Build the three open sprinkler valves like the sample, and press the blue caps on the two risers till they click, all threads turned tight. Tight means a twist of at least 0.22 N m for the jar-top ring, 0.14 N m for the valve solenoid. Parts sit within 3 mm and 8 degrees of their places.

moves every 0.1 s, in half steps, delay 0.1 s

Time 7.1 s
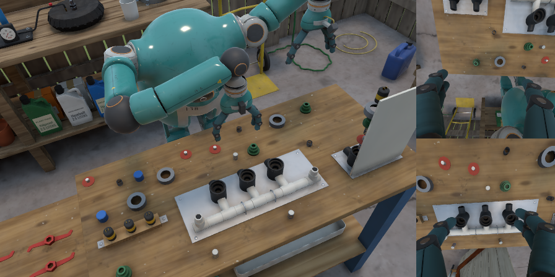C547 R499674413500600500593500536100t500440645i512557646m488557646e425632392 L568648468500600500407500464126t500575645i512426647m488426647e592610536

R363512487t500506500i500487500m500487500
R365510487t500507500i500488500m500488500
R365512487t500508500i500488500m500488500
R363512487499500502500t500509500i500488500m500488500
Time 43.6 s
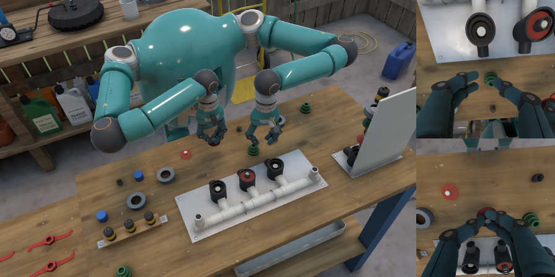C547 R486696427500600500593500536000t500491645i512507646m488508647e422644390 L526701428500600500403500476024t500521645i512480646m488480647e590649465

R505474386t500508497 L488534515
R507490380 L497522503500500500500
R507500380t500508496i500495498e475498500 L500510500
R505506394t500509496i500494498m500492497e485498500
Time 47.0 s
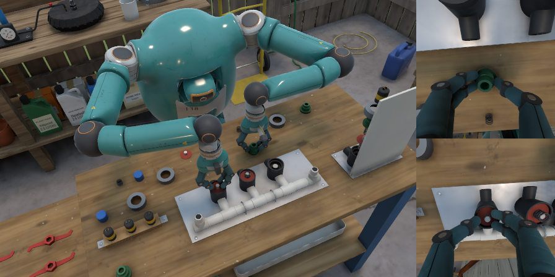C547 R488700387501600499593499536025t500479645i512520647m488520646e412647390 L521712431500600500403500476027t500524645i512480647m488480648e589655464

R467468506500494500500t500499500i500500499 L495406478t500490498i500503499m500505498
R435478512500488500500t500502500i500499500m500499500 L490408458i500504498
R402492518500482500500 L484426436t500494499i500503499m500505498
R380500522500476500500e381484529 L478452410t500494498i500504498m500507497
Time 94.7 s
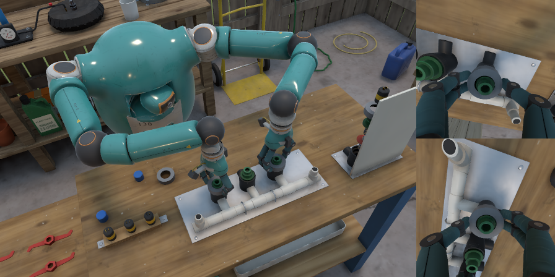C547 R488703386500600500451500587050t500466645i512533646m488534646e414651383 L537703406500600500593500538050t500534645i512467646m488466647e563648476

R497502499500612500500 L502502499497612499500
R497502499500612500500 L501502497497612499500
R497502499500612500500e497500499 L501502497499612498500e498496497
R497502499500612500500 L499502496499614498500
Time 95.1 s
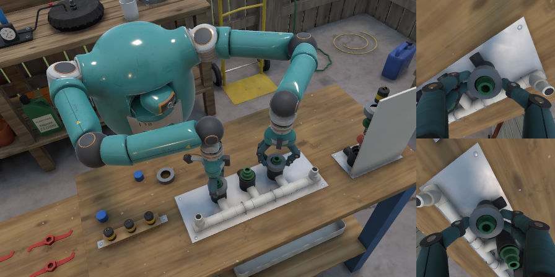C547 R488703387500600500532500595050t500466645i512533646m488534646e414652383 L537703406500600500590500457050t500534645i512467646m488466647e562648476

R497502499500612500500 L499502496498614501500
R497502499500614500500 L498502497498614501500
R499502498500612500500 L498502497497612499500
R499502498500612500500e500502500 L496502498497612499500
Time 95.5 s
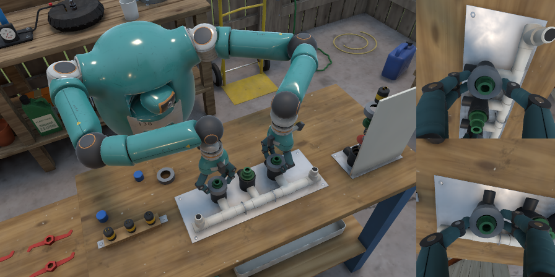C547 R488703387500600500592500539050t500467644i512533646m488534646e414653383 L537703405499600500527501404050t500534645i512467646m488466647e562649476

R497502499502612499500 L496502498497612499500
R497502499503612501500 L494502499497614499500e500496500
R498502497503612501500 L494502499497614499500
R498502497500614500500 L496502501497614499500
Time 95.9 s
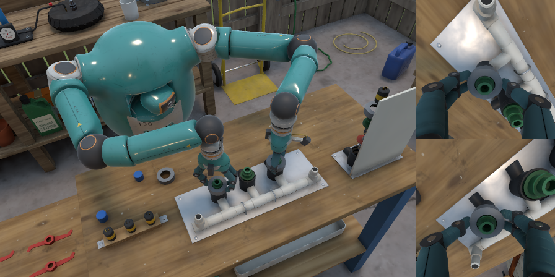C547 R489703387500600500591500458050t500467644i512533646m488535646e414654384 L537703405500600501446501416050t500534645i512467646m488466646e562648475

R498502497500612500500 L494502502496612501500
R496502498501612502500e500504500 L495502503497614502500
R496502498501612502500 L495502503498614501500
R496502498500612500500 L495502503498612501500
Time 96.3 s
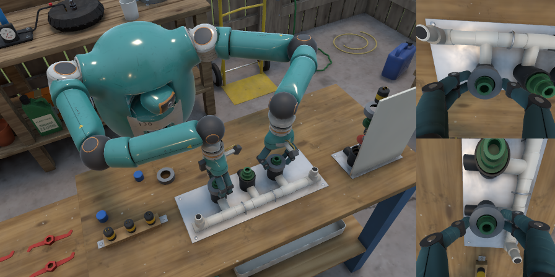C547 R489703387500600500530500405050t500467644i512533646m488535646e415656384 L536703405501600500401501485050t500534645i512467646m488466646e562649475

R496502498502614499500 L498502504498612501500
R496502498502614499500e498508501 L498502504498614501500e502496506
R496502498503612501500 L499502506499614503500
R496502498501612502500 L499502506499614503500
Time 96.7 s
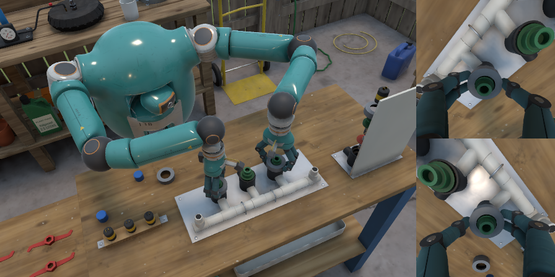C547 R489703387501600499449500414050t500467644i512533646m488534646e415658385 L536703405501600500423501564050t500534645i512467646m488466646e562649476

R496502498501604502500 L501502504498612501500
R496502501502566499500 L501502504500612500500
R496502501 L502502503500606500500
R496502501500504500500 L502502503500566500500
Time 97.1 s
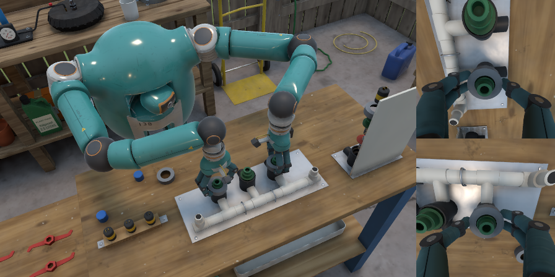C547 R489703386500600500409500459050t500466644i512533646m488534646e416659385 L536704406500600500496500600050t500534645i512467646m488466646e562650476

L501502502500524500500
L501502502
hold
Rt500526493i500479495m500479495 Lt500474492i500522494m500523494
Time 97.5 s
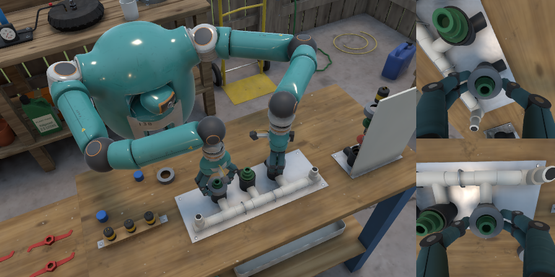C547 R489703386500600499409500459051t500465645i512533646m488534646e416659385 L536704406500600499516501599051t500534645i512467646m488466646e562650476

R497500502t500509498i500493499m500493499 L501500502t500491498i500508499m500508499
R497498502t500499500i500501500m500501500 L501498502t500501500i500499500m500499500
R498496501t500498500i500502500m500502500 Lt500502500i500498500m500498500
R498498501502490499500t500498500i500504500m500504500 L501498502500492500500t500503500i500497500m500497500
R499498503500450500500t500498500i500504500m500505500e497490495 L500498500503450501500t500504500i500496500m500497500e499492498
R499498503500408500500t500496500i500505500 L499498498503406501500t500505500i500495500m500496500
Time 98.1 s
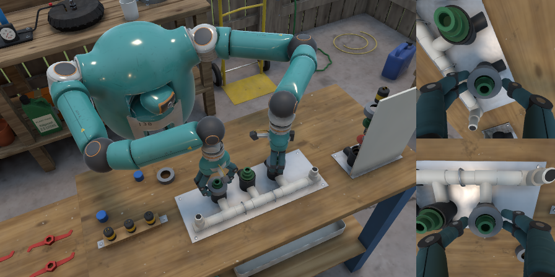C547 R489703387500600500416500445058t500462645i512536646m488537646e416659385 L536703406500600500500500600058t500537645i512463647m488462647e562649476

R498500501500388500500 L497500499503388501500
R498500501498384501500 L499500498500384500500m500498500
R499500503498382501500 L499500498500384500500t500501501i500499500
R499500503500382500500m500501501e496486498 L499500498503384501500
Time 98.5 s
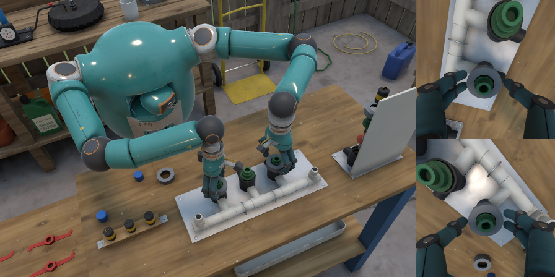C547 R489703387500600500486500401064t500459645i512539646m488540646e415657384 L536703406500600500425500566065t500541645i512459647m488460646e562649476

R498500501500382500500 L499502498503382501500
R497500499500384500500 L501500497503382501500
R497502499498384501500 L502502499501382502500
R499500498498382501500 L502500499500382500500
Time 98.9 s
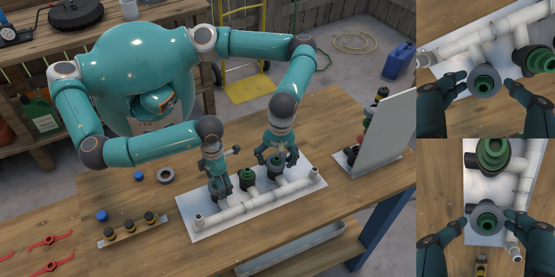C547 R488703387500600500567500426065t500458645i512540646m488541647e414655384 L536703405500600500401500484065t500541646i512460647m488460646e562649476

R499500498500382500500e498488497 L502500499502384499500
R497500499500384500500 L502500499503384501500
R499500498498384501500 L502500499503382501500
R499500498498382501500 L502500499503382501500e500494500
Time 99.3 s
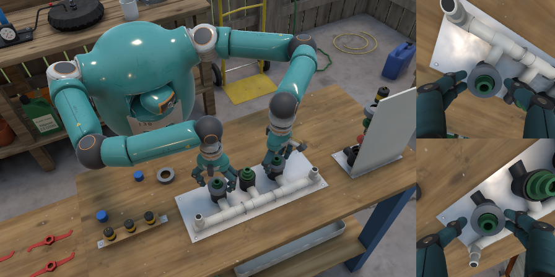C547 R488703387500600500600500504065t500458645i512540646m488541647e414653383 L536703405500600500449500414065t500541646i512460647m488460646e562649475

R499500498500382500500 L503500501502382499500
R501500497500384500500 L503500501502384499500
R501500497498384501500 L501500502501384502500
R502500499498382501500e503490501 L501500502501384502500
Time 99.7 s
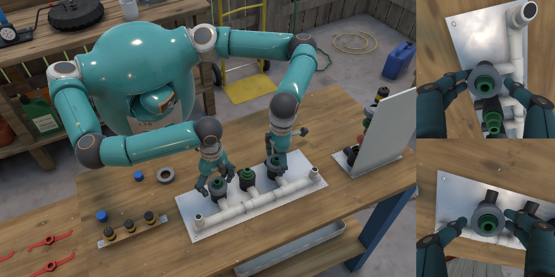C547 R488703386500600500560500580065t500458645i512540646m488541647e413652383 L537703405500600500534500406065t500541646i512460647m488460646e562648476

R502500499498382501500 L501500502503384501500
R502500499498384501500 L499500503503382501500
R502502499500384500500 L498500501502382499500
R502500499500384500500 L500500500502384499500
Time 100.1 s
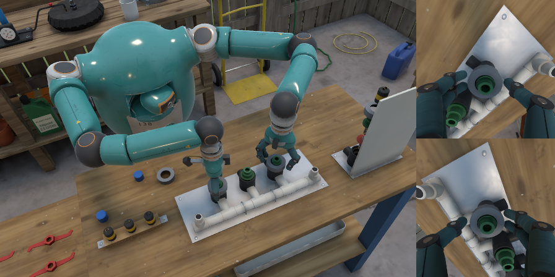C547 R488703386500600500477500597065t500458645i512540646m488541647e414651383 L537703406500600500594500466065t500541646i512460647m488460646e562648476

R502500499498384501500e503490501 L498500501503384501500
R503500501498382501500 L499500503501384502500
R503500501500382500500 L499500503501382502500e501492504
R501500502500392500500 L498500501503390501500
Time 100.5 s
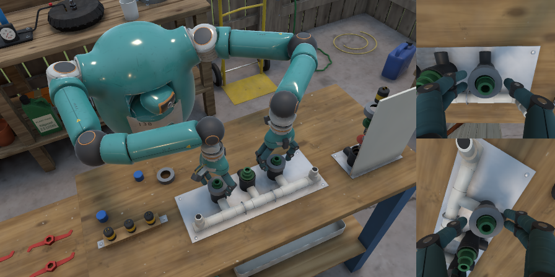C547 R489703386500600500410500544065t500458645i512540646m488541647e414650383 L537703406500600500586500551065t500541646i512460647m488460646e563648477

R501500502500432500500 L499500498502432499500
R501502502500474500500 L500502500
R500500500 L501500502500496500500
hold
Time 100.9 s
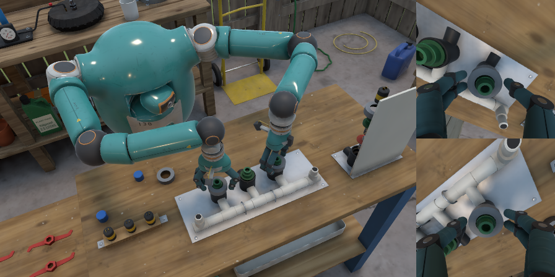C547 R489703386500600500401500515065t500458645i512540646m488541647e414650383 L537703406500600500567500574065t500541646i512460647m488460646e562647476

hold
Rt500504501i500496501m500496500 L499502498t500496500i500504500m500504500
R500502500t500505501i500495501m500495500 Lt500495500i500505500m500505500
Ri500495500 L500502500i500505500m500505500
R500500500500508500500t500505500i500495500m500495500 L500502500500508500500t500495500i500505500m500505500
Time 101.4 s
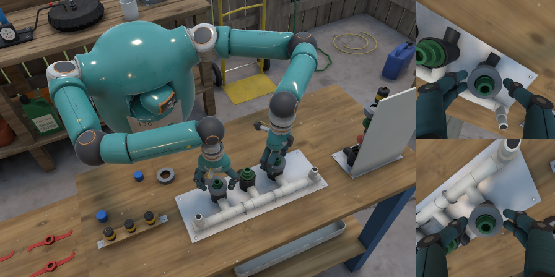C547 R489703386500600500401500516058t500462646i512536647m488538647e414650383 L537703406500600500567500574058t500538646i512463647m488463647e562647476

R500500500500548500500t500501500i500495500m500495500 L500500500500550500500t500495500i500505500m500505500
R499500498500592500500i500495500m500495500 L502500499498592501500t500495500i500505500m500499500
R497500499500612500500t500507499i500496499m500495499e499500498 L502500499497612499500t500494498i500504499m500504499
R497502499500618500500t500521495i500486497m500486497 L502500499497618499500t500480495i500514497m500515497
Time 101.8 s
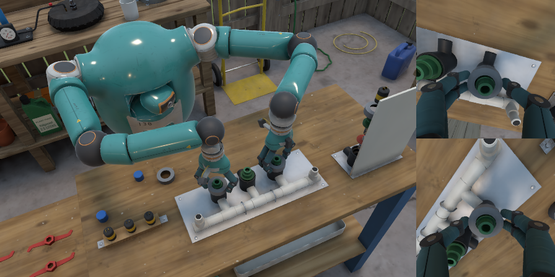C547 R488703386500600500418500558055t500463646i512533647m488535647e414651383 L537704406500600500593500537054t500535646i512465647m488464647e562648476

R499502498502618499500t500533489i500477494m500476494 L502500499497618499500t500469489i500524494m500526494
R499500498502618499500t500536486i500474492m500473492 L501500497497618499500t500465487i500527493m500528493e499496498
R497500499500618500500i500472491m500471491 L499500498499618498500t500465486i500528492m500529492
R497500499500618500500e499498498 L499500498499618498500
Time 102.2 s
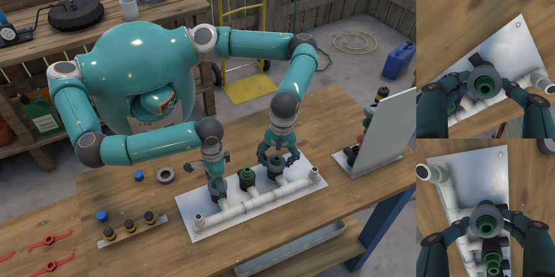C547 R488703386500600500493500600050t500466645i512533646m488535647e414652383 L537704406500600500587500451050t500533645i512467646m488466646e562648476

R498500501500616500500t500534487m500470491 L499500498497618499500
R497500499500618500500 L499500498497618499500
R497500499500618500500 L497500499497618499500
R497500499500618500500 L496500498497618499500e499496498
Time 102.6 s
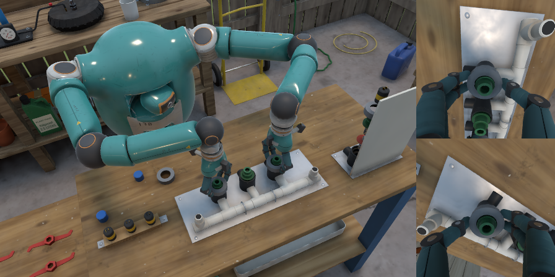C547 R488704387500600500572500569050t500467645i512533646m488535647e414653383 L537704405500600500518500402050t500533645i512467646m488466646e562649476

R497500499500618500500 L497500499497616499500
R499500498500618500500e500500500 L496500501497618499500
R499500498500616500500 L496500501497618499500
R499500498500618500500 L496500501496618501500
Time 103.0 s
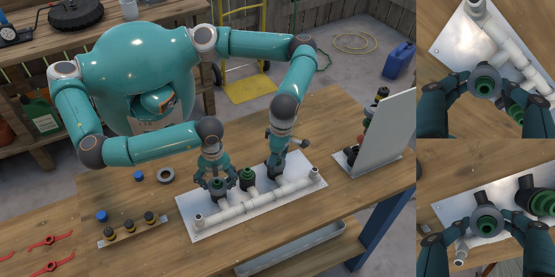C547 R488704387500600500599500489050t500467645i512533646m488535647e414654383 L537704405500600501436501423050t500533645i512467646m488466646e562649475

R499500498500618500500 L497500502496618501500
R498500497502618499500 L497500502497616502500
R496500498502618499500e500504500 L497500502498616501500e501494504
R496500498500618500500 L498500504498618501500
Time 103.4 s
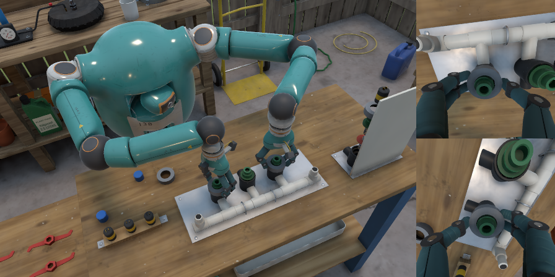C547 R489704387501600500555500416050t500467645i512533646m488535647e415656384 L536704405501600500400501500050t500533645i512467646m488466646e562649475

R496500498501618502500 L498500504498618501500
R496500498501618502500 L499500503499618503500
R496500498500618500500e500506500 L499500503499618503500
R496500498500618500500 L499500503498618501500
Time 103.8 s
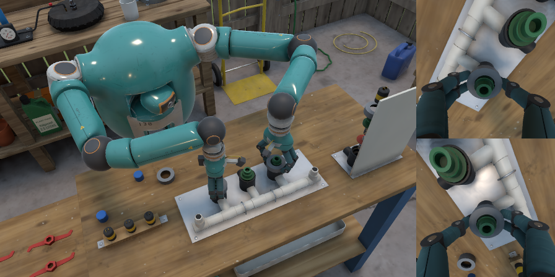C547 R489704387500600500471500404050t500467645i512533646m488534647e416657385 L536704406501600500437500578050t500533645i512467646m488466646e562649476

R496500498502616499500 L499500503498616501500
R496500498502610499500 L501500502500610500500
R496498501500568500500 L501498502500568500500
R496498501501524502500 L500498500501524502500
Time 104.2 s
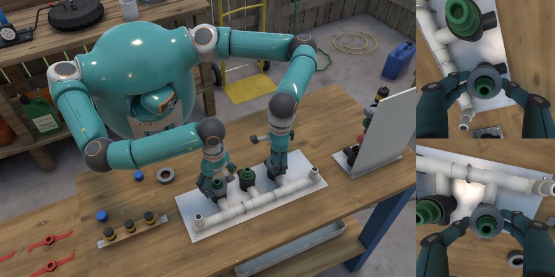C547 R489704386500600500410500456050t500466645i512532646m488534646e416660385 L536704406500600499513501599050t500533645i512467646m488466646e563650477

hold
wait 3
Rt500518496i500485497m500485497 Lt500482495i500514497m500515497
R497496502t500499500i500499500m500499500 L498496501t500499500i500501500m500501500
Rt500499500i500501500m500501500 Lt500501500i500499500m500499500
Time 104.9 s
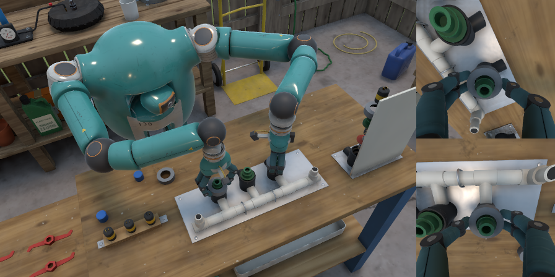C547 R489704386500600500408500460051t500465645i512532646m488534647e416660385 L536704406499600500517500599051t500534645i512467646m488466646e563650476

R498496501500492500500t500498500i500503500m500503500 L498498501502492499500t500502500i500497500m500497500
R499498503500450500500t500498500i500504500m500504500 L498498501502452499500t500503500i500497500m500497500e500492500
R499498503500406500500t500496500i500507500m500506500 L498498501502408499500t500506500i500495500m500495500
R499500503500388500500t500495500m500504500e494486495 L499500498503388501500t500506500i500495500m500495500
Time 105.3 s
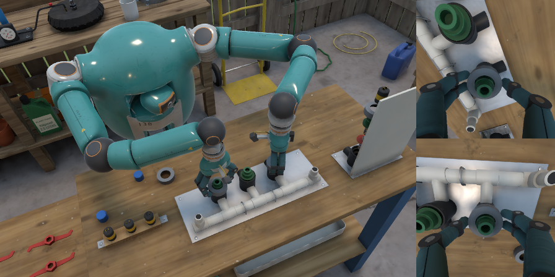C547 R489703387500600500421500438057t500462645i512535646m488537647e416659385 L536704406500600500492500600057t500537645i512463647m488462646e562649476

R499502503500384500500t500497500i500504500 L499502498501384502500t500504500m500497500
R498500501500382500500 L499500498501382502500i500499500m500499500
R498498501500382500500 L499500498503382501500m500501500
R497500502500384500500 L499500498503382501500
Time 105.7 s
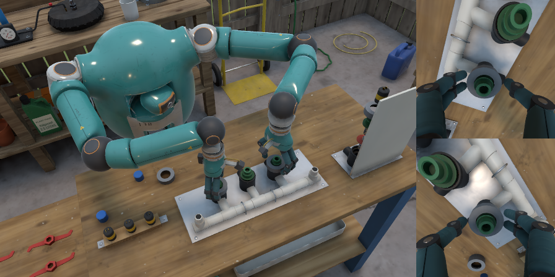C547 R489704387500600500497500400065t500458645i512540646m488540647e415657384 L536704406500600500419500558065t500542645i512459647m488459646e562649476

R497500499498384501500e495486496 L501500497502384499500
R497500499498384501500 L502500499502384499500
R498500501500382500500 L502500499503382501500
R497500499500382500500 L502500499501382502500
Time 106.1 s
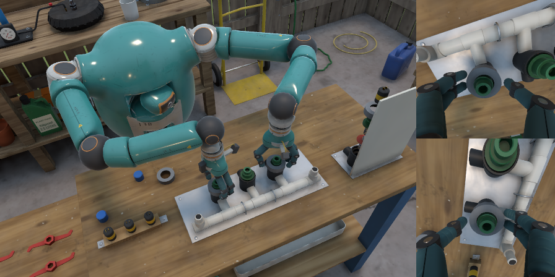C547 R488704387500600500574500433065t500458645i512540646m488540647e414655384 L536704405500600500403500475065t500542645i512460647m488459646e562649475

R498500497500382500500 L502500499502382499500e500492500
R499500498500384500500 L502500499502382499500
R499500498498384501500e499488498 L502500499503384501500
R501500497498384501500 L503500501501384502500
